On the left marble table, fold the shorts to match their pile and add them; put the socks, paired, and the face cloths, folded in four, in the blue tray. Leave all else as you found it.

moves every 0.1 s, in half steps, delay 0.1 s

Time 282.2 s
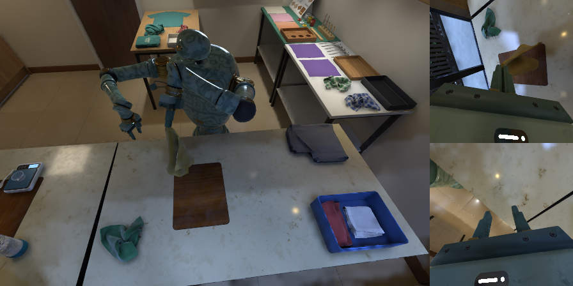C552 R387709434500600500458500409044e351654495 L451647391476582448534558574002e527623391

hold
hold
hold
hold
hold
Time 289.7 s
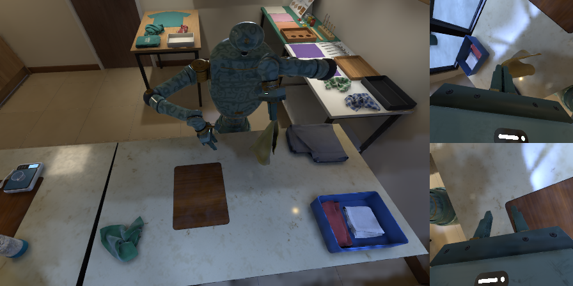C552 R502704411549587495493498400041e418661457 L563648401519585451448551569002e620616449

R540488487497510470500 L499500486500472510500
R543488488497510470500 L501502484500472510500
R545488486496510468500 L501502484500472507500
R543488488496510468500 L499502486500472507500
R540488487497510472500 L499500486500474507500
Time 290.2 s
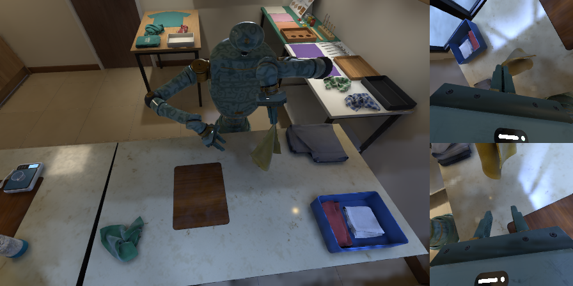C552 R513701407571570487483499401041e418667458 L563649396525587457428546553002e614614449

R539488488496510475500 L500500487500476507500
R531492492497508480500 L501500492499482506500
R522494493499504486500 L499500496498488504500
R512496496500502493500 L500498500500492503500
L500498500
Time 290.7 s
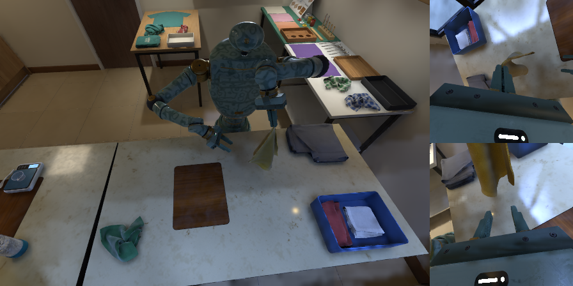C552 R520699404580558482478500403041e420671458 L562649394527588461419543541002e611613449

hold
hold
hold
hold
hold
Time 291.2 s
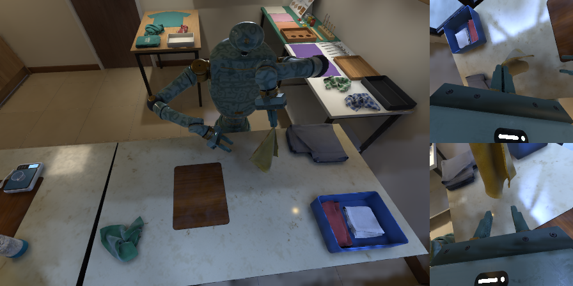C552 R520700404580558482478500403041e420671458 L562649394527588462419543541002e610613449

hold
hold
hold
hold
hold
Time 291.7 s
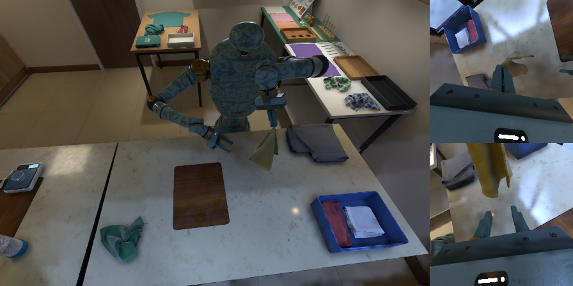C552 R520700404580558482478500403041e420671458 L562649394527588462419543541002e610613449

hold
hold
hold
hold
hold
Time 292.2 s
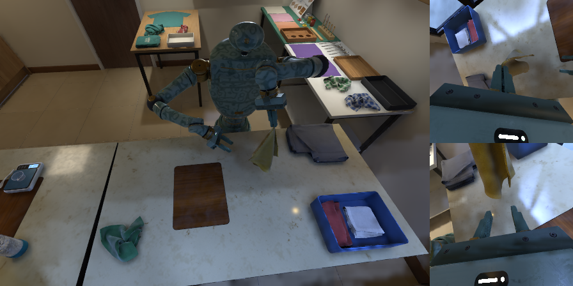C552 R520700404580558482478500403041e420671458 L562649394527588462419543541002e610613449

hold
hold
hold
hold
hold
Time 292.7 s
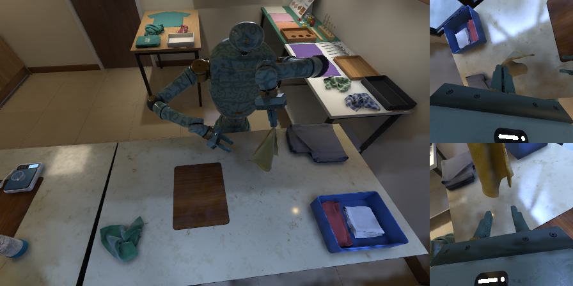C552 R520700404580558482478500403041e420671458 L562649394527588462419543541002e610613449

hold
hold
hold
hold
hold
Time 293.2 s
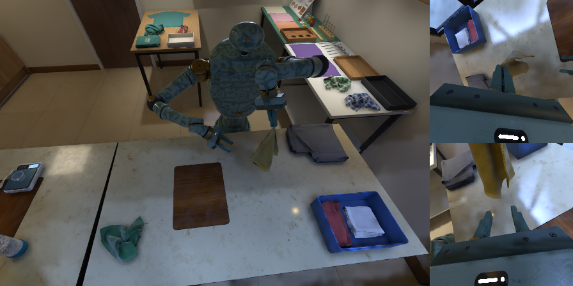C552 R520700404580558482478500403041e420671458 L562649394527588462419543541002e610613449

hold
hold
hold
hold
hold
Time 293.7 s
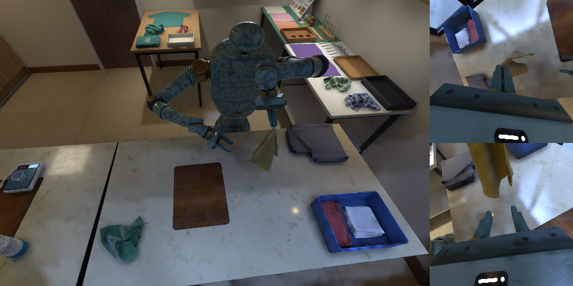C552 R520700404580558482478500403041e420671458 L562649394527588462419543541002e610613449

hold
hold
hold
hold
hold
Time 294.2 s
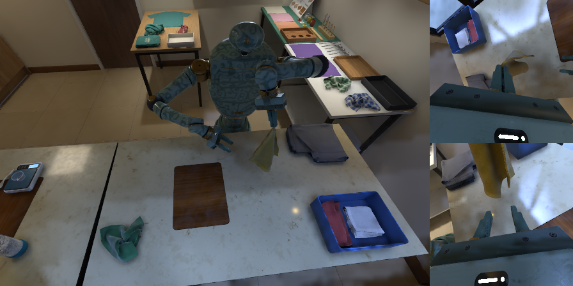C552 R520700404580558482478500403041e420671458 L562649394527588462419543541002e610613449

hold
hold
hold
hold
hold
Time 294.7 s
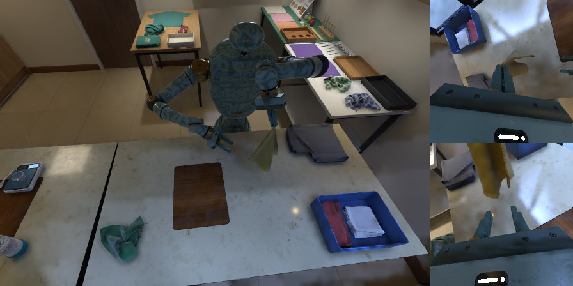C552 R520700404580558482478500403041e420671458 L562649394527588462419543541002e610613449

hold
hold
R511500494
R522504486
R533510478
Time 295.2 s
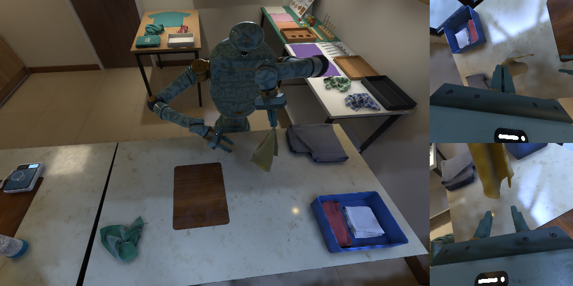C552 R522700403580558482478500403041e422672456 L562649394527588462419543541002e610613449

R541512472
R546512468e541508462
R548512467
R546512468
R544510469
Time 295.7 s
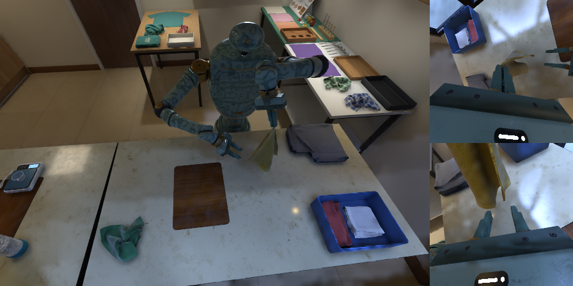C552 R533703395580558482478500402041e430674448 L562649394527588462419543541002e610613449

R536508475
R527506482
R513504490
R503500498
hold
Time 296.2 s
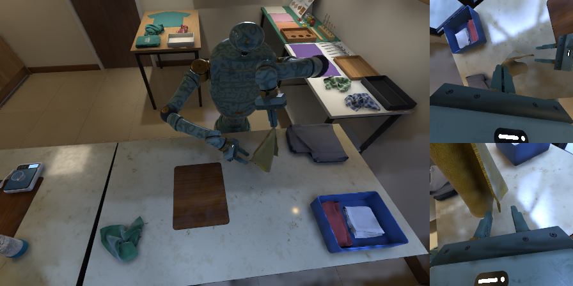C552 R540705389580558482478500403041e439677442 L562649394527588462419543541002e610613449

hold
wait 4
R516510498
R532520496500500500496
R539524496
R534520495
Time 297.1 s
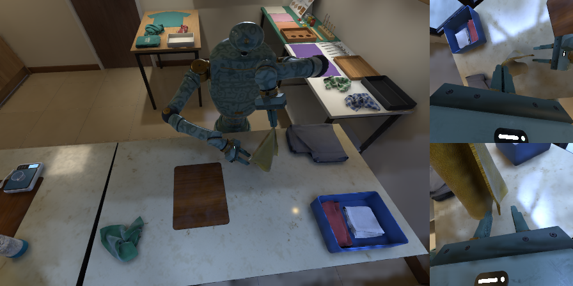C552 R543708389580558482478500403039e442678441 L562649394527588462419543541002e610613449

R519512498
hold
hold
R501498502499500498487
hold
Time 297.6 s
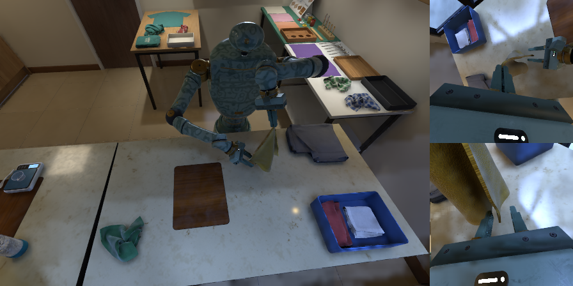C552 R548710388580558482478500403037e446680440 L562649394527588462419543541002e610613449

R500498500500500500500
R498498501
hold
R501500502500500500487
hold
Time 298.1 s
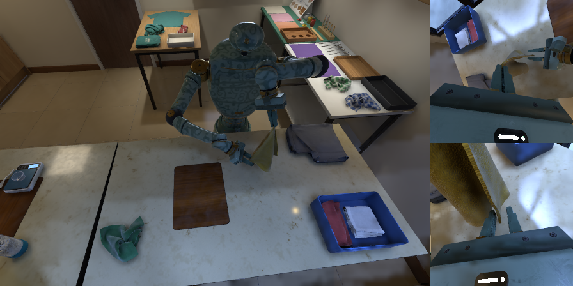C552 R548710388580557482478500403012e446680440 L562649394527588462419543541002e610613449

hold
R498498501500500500489
hold
hold
hold
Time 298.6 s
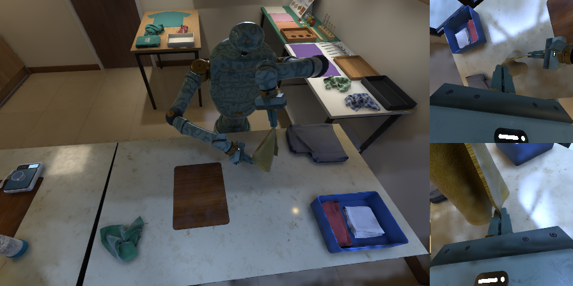C552 R548711388580557482478500403003e446680440 L562649394527588462419543541002e610613449

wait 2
R494490502498498504500 L505500504500504500500
R487482502497498510500 L512502503502510499500
R480472503496498515500 L520504503503516498500
R474464505497496520500 L524506502505520496500
R471456504497494522500 L528506504506524498500
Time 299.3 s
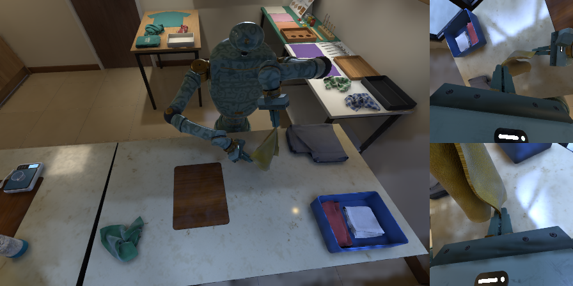C552 R544706388575563482479497402003e444676439 L565650394525589461424543549002e614614449

R472452503495494524500 L529508506506528498500
R477452500492494526500 L531508504506528498500
R484454499492494529500 L530508503508526497500
R488454497492496529500 L531510502506526495500
R488456497490498527500 L532510499506526495500e532532499
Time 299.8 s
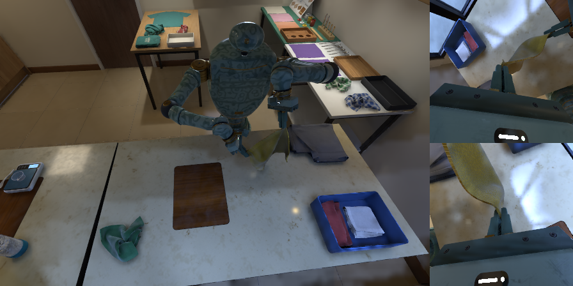C552 R538693388558579481486486402003e445659435 L574653395516591461441541570002e627622449

R489456496489498528500 L532510496508524497500e528534497
R489458496489496528500 L531512494508522497500
R491456494489496528500 L531512494505524496500
R491456494492498529500 L528512494505524496500
R494454495492498529500 L528514494508524497500
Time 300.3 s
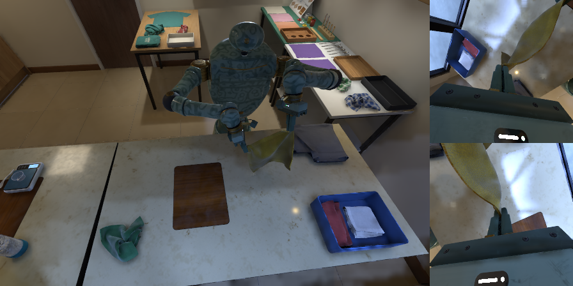C552 R535681387536590474494475403003e452644432 L582656393511592463460538583002e634631449

R495454494492498529500 L527516492508526497500
R495452494494496529500 L527520492506528495500
R498452494496496531500 L526520491506526495500
R498456494496498528500 L524520492506524498500
R500460493495498524500 L521520492506522498500
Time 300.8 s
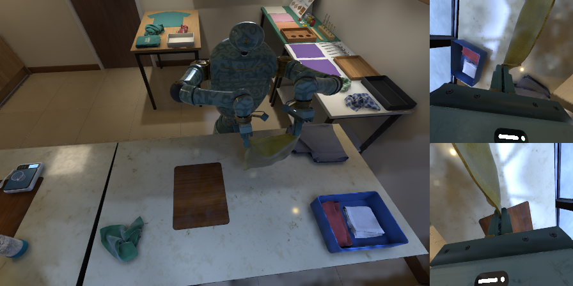C552 R534669385513595471504470405003e464630432 L589662391505594467482533593002e638639449

R499468496496498518500 L515516494503518498500
R500476497498498514500 L511512494503512498500
R500488500499498508500 L506506498502508499500
hold
hold
